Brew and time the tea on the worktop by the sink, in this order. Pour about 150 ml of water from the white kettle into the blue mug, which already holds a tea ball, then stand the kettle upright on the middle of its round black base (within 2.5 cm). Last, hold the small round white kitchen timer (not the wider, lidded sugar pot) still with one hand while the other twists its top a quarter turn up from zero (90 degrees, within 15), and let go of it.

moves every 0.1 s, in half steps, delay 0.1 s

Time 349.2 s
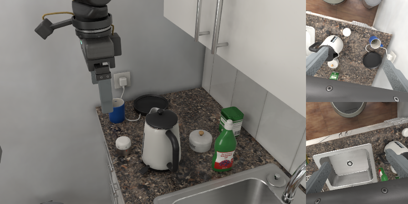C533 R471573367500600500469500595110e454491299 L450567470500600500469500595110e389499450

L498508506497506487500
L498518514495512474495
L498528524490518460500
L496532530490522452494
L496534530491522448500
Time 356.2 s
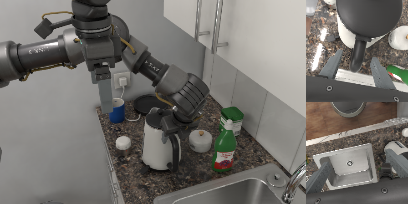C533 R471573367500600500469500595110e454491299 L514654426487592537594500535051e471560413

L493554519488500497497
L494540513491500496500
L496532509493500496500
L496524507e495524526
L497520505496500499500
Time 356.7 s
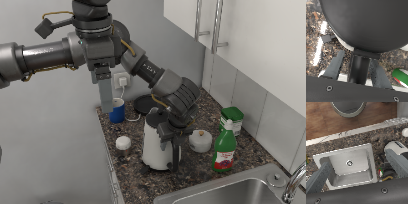C533 R471573367500600500469500595110e454491299 L512665429489595530594500535048e470566421

L499512504
L499504502498500499497
hold
hold
L500498500500500500460
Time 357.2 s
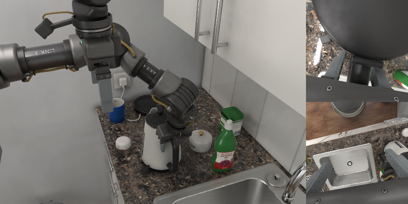C533 R471573367500600500469500595110e454491299 L512666429489595528594500535045e469568423

L500500500500500500460
R500500500 L500500500500500500469
hold
hold
hold
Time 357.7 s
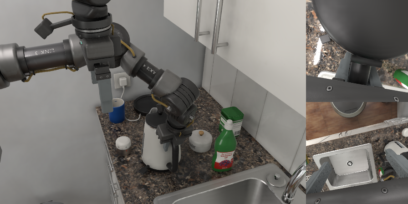C533 R471573367500600500469500595110e454491299 L512666429489595528594500535024e469568423

hold
L500484500
L500466500
L499442502
L498426499
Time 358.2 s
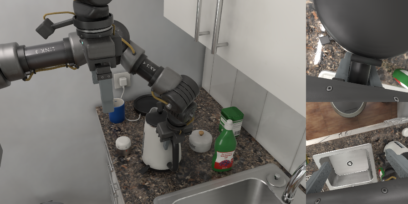C533 R471573368500600500469500595110e454491299 L513662429490596526594500535024e468564425

L495420505506498502500
L494416507506494500500
L491426525501488498500
L487440548495480497500
L482458570491472496500
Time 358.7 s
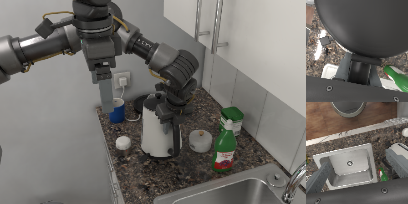C533 R471573367500600500469500595110e454491299 L511646434490597522591500542024e463554432

L481464580489468493500
L478464583490466491500
L479462581490466491500
L479462579492466492500e457488555
L481462580492466490500e455490552
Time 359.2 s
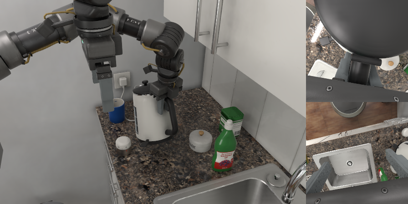C533 R471573368500600500469500595110e454491299 L507640455494600506575501567024e452552451

L481466580493468488500e451490553
L483470580491468487500e451498551
L485478581489468487500e452506547
L489484580490468485500e451510545
L490488576492470483500e449514544
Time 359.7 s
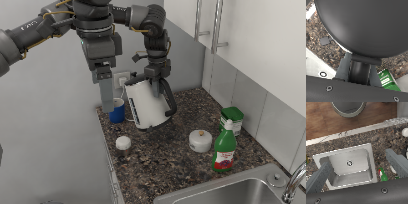C533 R471573368500600500469500595110e454491299 L504636475508600495553500585024e438553465

L493488575492470481500e448514542
L490488576493470480500e450518541
L490486576493470480500e447516538
L489486580493470480500e448514534
L492488578494470478500e448518532
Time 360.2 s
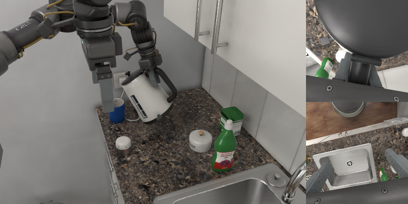C533 R471573368500600500469500595110e454491299 L502636495529595492529499596024e425559475

L494488571494472476500e446522531
L499484560496478474500e447522529
L503482536496486470500e440526530
L508482517495492465500e432528530
L512480501494498461500e424528530
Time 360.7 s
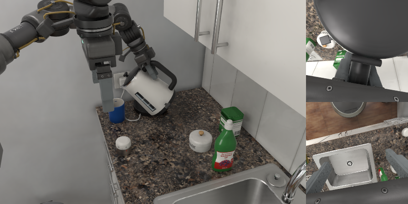C533 R471573368500600500469500595110e454491299 L503636509552585495512499599024e411566483

L514476493494500459500e427532526
L515474491495502457500e430534523
Re500498500 L515476491495502457500e438540517
L513478491495502457500e443544512
L513476491495500457500e450540510
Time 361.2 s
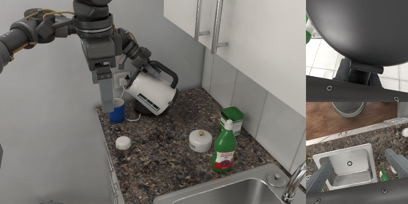C533 R471573368500600500469500595110e454491299 L507633509576564492512499599024e397575487

L506474491495500457500e452538508
L500474492497502458500e457536505
Re498502501 L487474494496502460500e458534503
L476474496495502464500e456528503
L469476498496500470500e460524502
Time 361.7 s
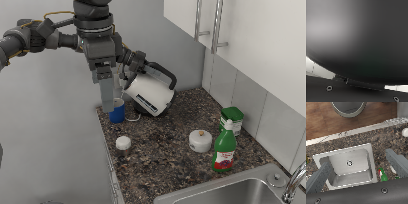C533 R471573368500600500469500595110e453491299 L506630509593536489512500599024e386583488

L474478497498500475500e471518501
L483480495500500484500e487510501
Le494504500
hold
L499488496499500496500
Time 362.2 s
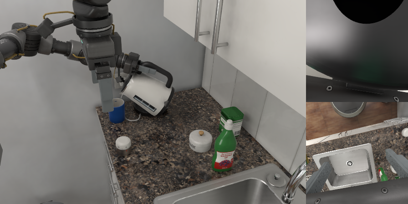C533 R471573368500600500469500595110e454491299 L503629509596526489512499599024e382585488

hold
hold
hold
hold
hold
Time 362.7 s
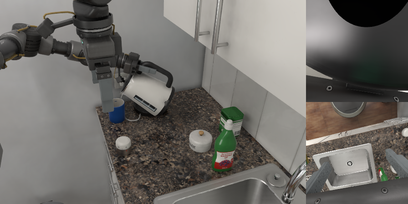C533 R471573368500600500469500595110e453491299 L503628509596525489512500599024e382586488

L496488493
L494486492
hold
hold
L497490495
